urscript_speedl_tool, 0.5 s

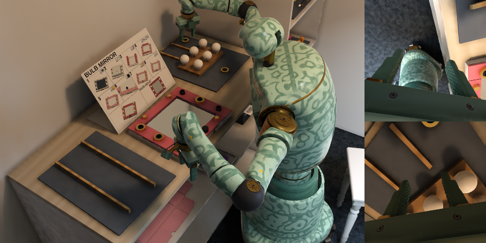R -33 1142 1876, -5 99 11, 91 0 42, 52. L -37 1100 945, -1 100 0, -43 -1 90, 72. Base. Camera 2029, -4 68 73, 100 5 0

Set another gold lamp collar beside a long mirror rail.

speedl(in_tool([0.171, 0.059, 0.070, 0.01, 0.05, 0.03]), a=5) # right
rq_move(135) # right
speedl(in_tool([0.000, 0.000, 0.000, 0.00, 0.00, 0.00]), a=5) # left
rq_move(88) # left
set_base([0.000, 0.000, 0.000])
